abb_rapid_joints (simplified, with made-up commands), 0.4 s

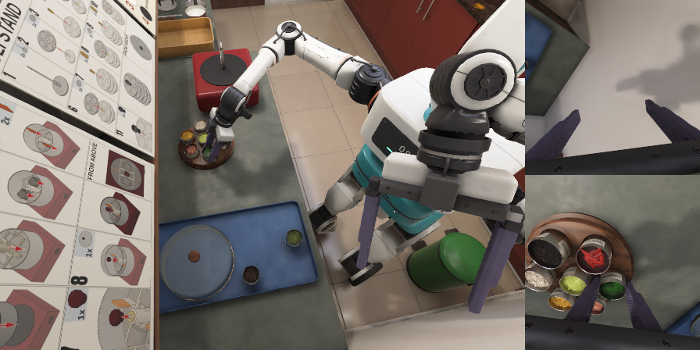R joints 89 80 -97 106 -110 63 -136, 507 -455 48, 42 -9 -90, 22 98 0, 49. L joints 161 12 -119 81 -63 111 -112, 427 190 487, 37 54 -76, -47 81 35, 128. Torso joints 327. Base. Camera 649 134 884, -27 -42 -86, -86 52 2
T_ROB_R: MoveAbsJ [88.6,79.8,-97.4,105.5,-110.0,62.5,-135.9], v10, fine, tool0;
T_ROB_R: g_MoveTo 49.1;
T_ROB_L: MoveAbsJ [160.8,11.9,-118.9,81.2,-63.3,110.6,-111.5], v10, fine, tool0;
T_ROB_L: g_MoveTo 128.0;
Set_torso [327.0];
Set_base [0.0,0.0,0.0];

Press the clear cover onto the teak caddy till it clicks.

T_ROB_R: MoveAbsJ [88.6,79.8,-97.4,105.5,-109.9,62.6,-135.9], v10, fine, tool0;
T_ROB_R: g_MoveTo 64.1;
Set_base [-0.1,0.0,0.0];
